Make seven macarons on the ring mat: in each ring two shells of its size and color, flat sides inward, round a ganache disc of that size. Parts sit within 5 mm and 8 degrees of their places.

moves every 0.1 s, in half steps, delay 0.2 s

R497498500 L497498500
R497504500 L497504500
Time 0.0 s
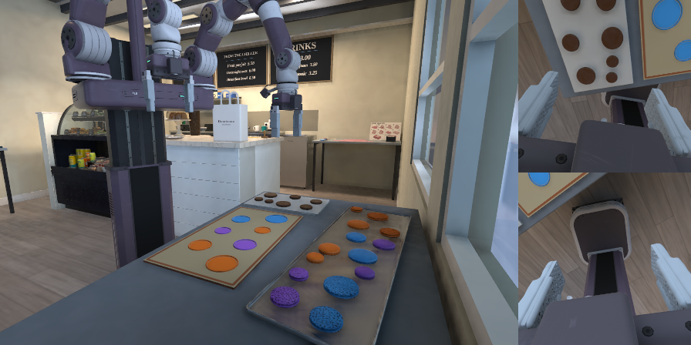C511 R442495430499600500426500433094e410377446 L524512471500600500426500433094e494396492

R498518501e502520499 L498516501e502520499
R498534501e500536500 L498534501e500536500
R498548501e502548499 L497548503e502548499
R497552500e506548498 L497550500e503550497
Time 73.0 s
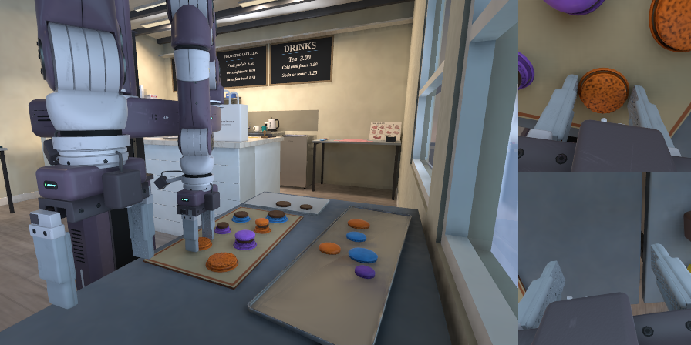C511 R456546321500600500463500407094e452418328 L467570393500600499463499407055e466443400

L515450517
L529460530
L549476547
L566490562
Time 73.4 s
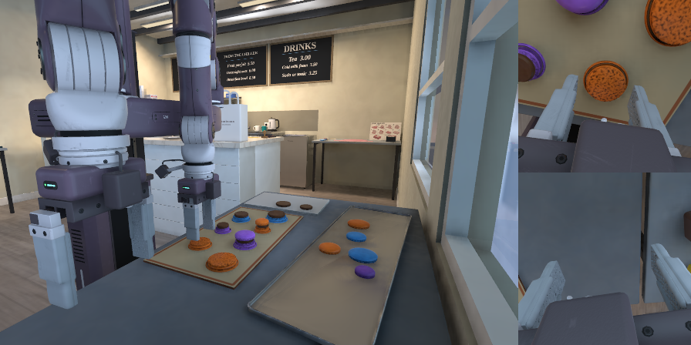C511 R456546321500600500463500407094e452418328 L468564393500600499463499407055e467436402

L575496573
L579498574
L579498574
L580498576
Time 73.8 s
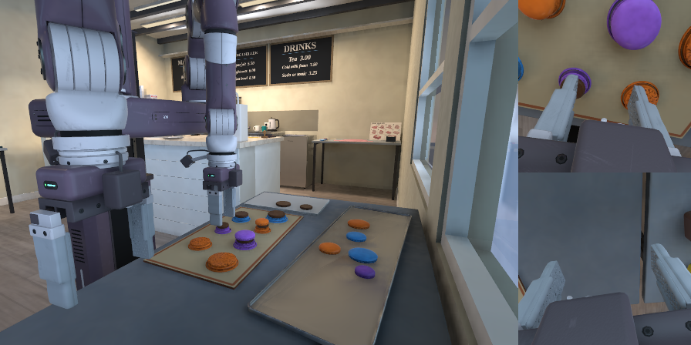C511 R456546321500600500463500407094e452418328 L481559406499600499463499407055e481433409

L580498576
L580500576
L580500576
L582500575
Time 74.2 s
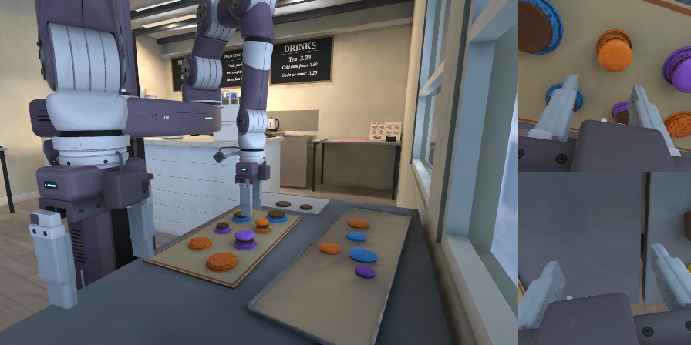C511 R456546321500600500463500407094e452418328 L498559421499600499463498407055e499433422

L582500575
L580500576
L580502573
L581506570503500497500
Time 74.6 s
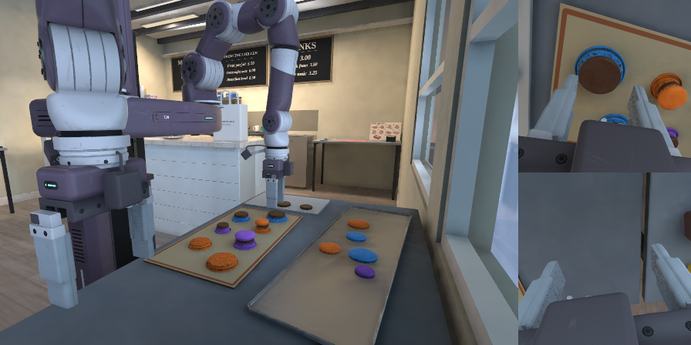C511 R456546321500600500463500407094e452418328 L515559437499600499463499407055e513433439

L578510567
L573510561
L558508548
L538506531
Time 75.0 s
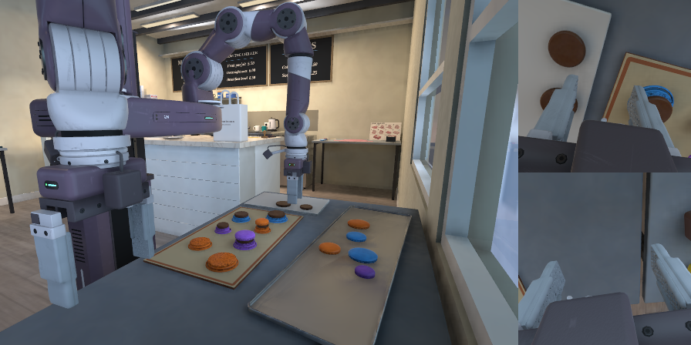C511 R456546321500600500463500407094e452418328 L531561452500600500463500407055e522435454

L522502516
L508500506
hold
hold
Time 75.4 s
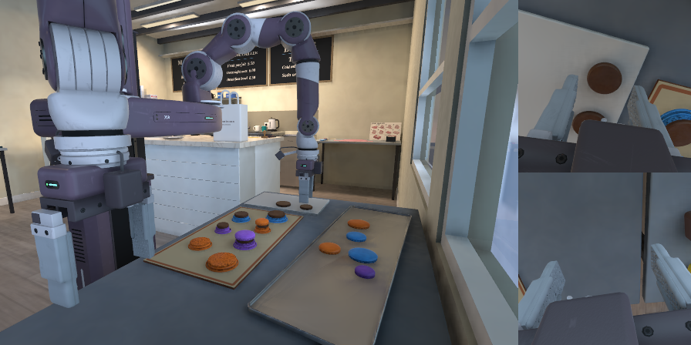C511 R456546321500600500463500407094e452418328 L539563459500600500463500407055e526437461

hold
hold
hold
L499498498
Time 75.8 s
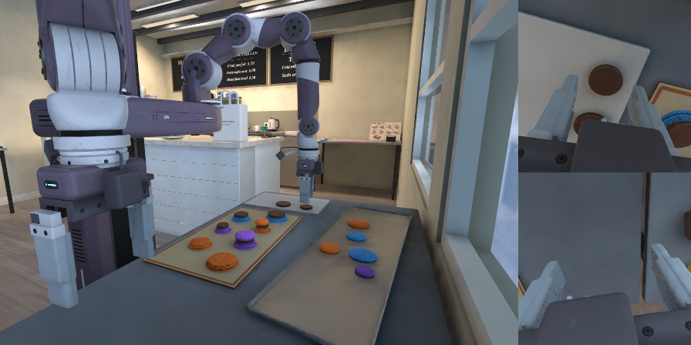C511 R456546321500600500463500407094e452418328 L540563459500600500463500407055e526437461

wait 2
L498500501
hold
L498508501
L498524501
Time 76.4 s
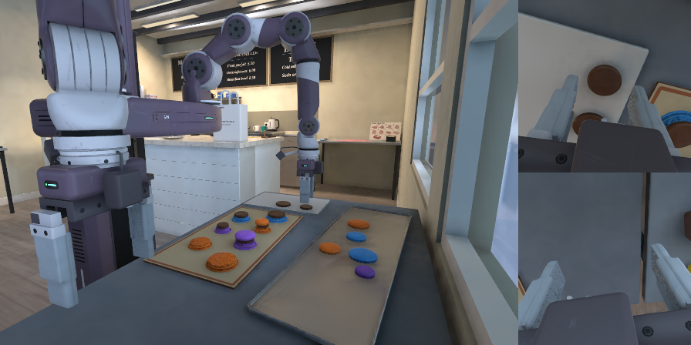C511 R456546321500600500463500407094e452418328 L540562459500600500463500407055e526437461

L498532501
L498526501
L498516501
hold
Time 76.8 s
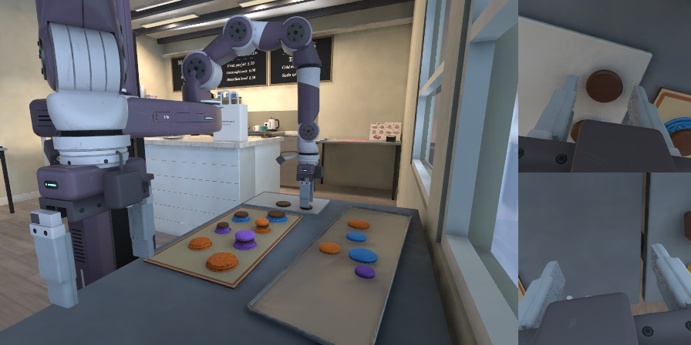C511 R456546321500600500463500407094e452418328 L540567459500600500463500407055e528441461

hold
hold
L498498501500500500479
hold
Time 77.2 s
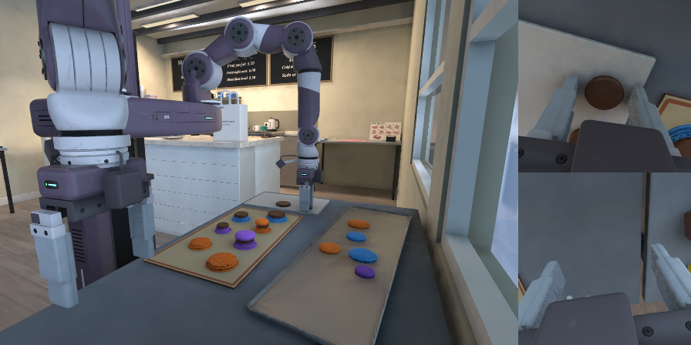C511 R456546321500600500463500407094e452418328 L540569459500600500463500407055e528444461

hold
hold
L498488501
Re498500501 L497466500e500468500
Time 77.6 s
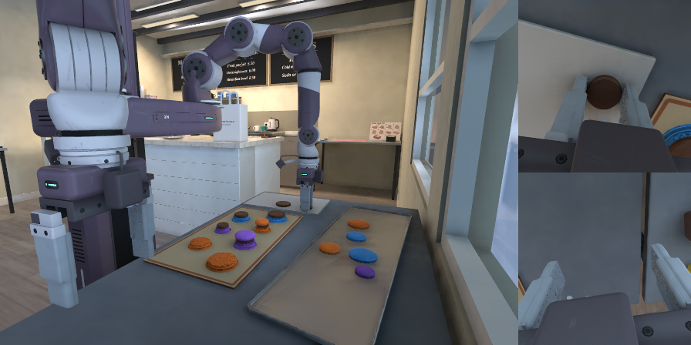C511 R456546321500600500463500407094e452418328 L540569459500600500463500407036e528443461

L492454494
L477458483
L460470466
L441482451e459482453
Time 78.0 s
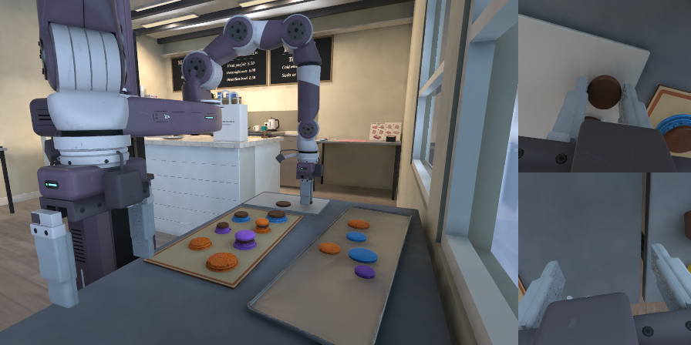C511 R456546321500600500463500407094e452418328 L539564458500600500463500407035e527438460

L427492439e440492444
L419496433e427498439
Re497502505 L417498430e425500439
Re501500502 L417500430e420502440
